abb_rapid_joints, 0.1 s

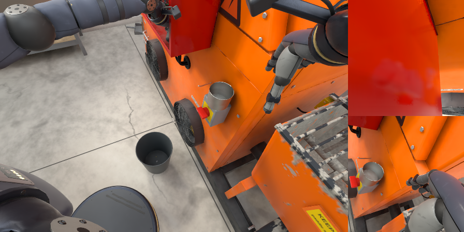R joints 11 104 12 116 96 -72 29, 447 -401 1170, 0 0 -100, 100 0 0, 96, tips 15 -12 123, 21 106 124, 4 106 125, -13 107 122, -28 104 102. L joints 91 -11 -95 24 -89 49 -160, 744 -97 998, -2 -14 -99, -94 33 -2, 0, tips 18 -36 106, 19 -54 108, 6 -43 66, -10 -41 59, -21 -40 54. Torso joints 692. Camera 155 -305 1406, 53 19 -83, 37 -93 2
T_ROB_R: MoveAbsJ [11.4,104.0,12.5,115.8,95.7,-72.2,29.5], vmax, fine, tool0;
T_ROB_R: g_MoveTo 96.0;
T_ROB_R: Set_thumb [14.9,-12.0,123.1];
T_ROB_R: Set_index [21.1,105.6,124.2];
T_ROB_R: Set_middle [3.9,106.3,125.3];
T_ROB_R: Set_ring [-12.6,106.7,121.6];
T_ROB_R: Set_little [-28.2,104.3,102.2];
T_ROB_L: MoveAbsJ [90.6,-11.3,-95.4,23.9,-89.5,49.3,-159.6], vmax, fine, tool0;
T_ROB_L: g_MoveTo 0.0;
T_ROB_L: Set_thumb [17.9,-35.5,105.6];
T_ROB_L: Set_index [19.2,-53.9,107.8];
T_ROB_L: Set_middle [6.5,-43.5,66.0];
T_ROB_L: Set_ring [-9.5,-40.9,59.0];
T_ROB_L: Set_little [-21.4,-40.1,53.6];
Set_torso [692.5];

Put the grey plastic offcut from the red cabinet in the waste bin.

T_ROB_R: MoveAbsJ [11.4,104.0,12.5,115.9,95.7,-72.2,29.5], vmax, fine, tool0;
T_ROB_L: MoveAbsJ [91.4,-9.8,-95.3,26.5,-89.5,49.4,-158.2], vmax, fine, tool0;
T_ROB_L: Set_thumb [18.3,-38.2,104.0];
T_ROB_L: Set_index [19.5,-51.6,107.0];
T_ROB_L: Set_middle [6.5,-44.5,65.0];
T_ROB_L: Set_ring [-10.5,-41.9,58.0];
T_ROB_L: Set_little [-21.4,-41.1,52.6];
